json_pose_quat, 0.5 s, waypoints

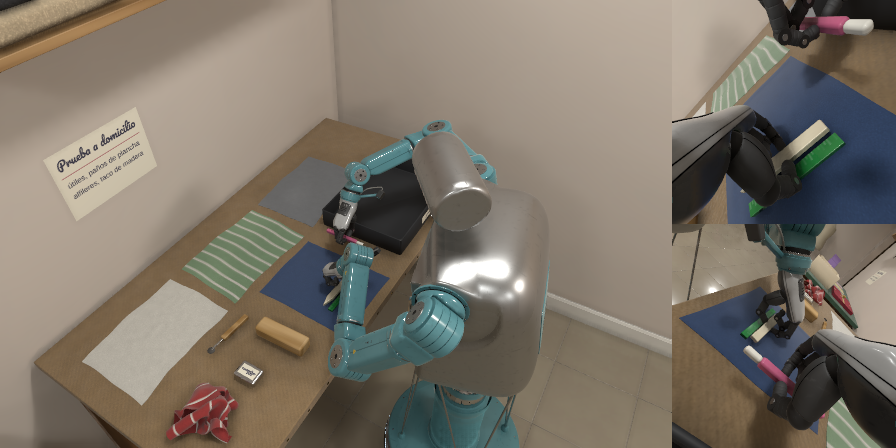R 455 -208 868, 0 0 -100, 20 98 0, 2, tips 18 34 106, 19 57 108, 6 44 65. L 420 -57 808, -10 2 -99, -97 21 10, 8, tips 17 -30 106, 18 -62 108, 6 -45 64. Base. Camera -10 852 2006, 31 -67 -68, -92 -38 -6
{"right": {"position": [0.455, -0.208, 0.868], "rotation": [0.000, -0.098, -0.995, -0.001], "gripper": 0.002, "thumb": [0.018, 0.034, 0.106], "index": [0.019, 0.057, 0.108], "middle": [0.006, 0.044, 0.065]}, "left": {"position": [0.420, -0.057, 0.808], "rotation": [0.033, 0.629, -0.776, -0.039], "gripper": 0.008, "thumb": [0.017, -0.030, 0.106], "index": [0.018, -0.062, 0.108], "middle": [0.006, -0.045, 0.064]}, "base": [0.000, 0.000, 0.000]}

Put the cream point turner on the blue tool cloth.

{"right": {"gripper": 0.000, "thumb": [0.019, 0.036, 0.105], "index": [0.020, 0.053, 0.106], "middle": [0.006, 0.045, 0.065]}, "left": {"position": [0.420, -0.057, 0.806], "rotation": [0.032, 0.629, -0.776, -0.038], "gripper": 0.007, "thumb": [0.018, -0.030, 0.106], "index": [0.018, -0.061, 0.108]}}
